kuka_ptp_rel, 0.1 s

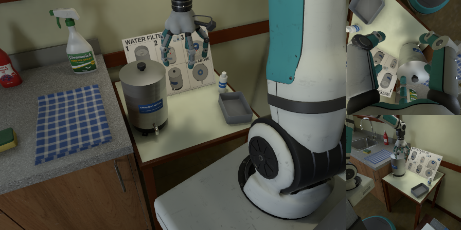R joints 14 16 105 0 59 -73, 546 -120 343, 0 0 -100, 51 86 -1, 120, tips 0 -71 147, 63 -20 147, 39 53 147, -39 53 147, -63 -21 147. Torso joints 715. Base. Camera -35 282 741, 62 -38 -69, -55 -84 -4

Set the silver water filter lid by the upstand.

PTP_REL {A1 -0.61, A2 0.42, A3 -0.54, A4 0.04, A5 -0.03, A6 4.67}
GRIP(102.2)
SET_thumb({thumb_x 0.0, thumb_y 2.6, thumb_z 0.0})
SET_index({index_x -3.4, index_y 0.7, index_z 0.0})
SET_middle({middle_x -2.3, middle_y -2.6, middle_z 0.0})
SET_ring({ring_x 2.3, ring_y -2.6, ring_z 0.0})
SET_little({little_x 3.4, little_y 1.4, little_z 0.0})
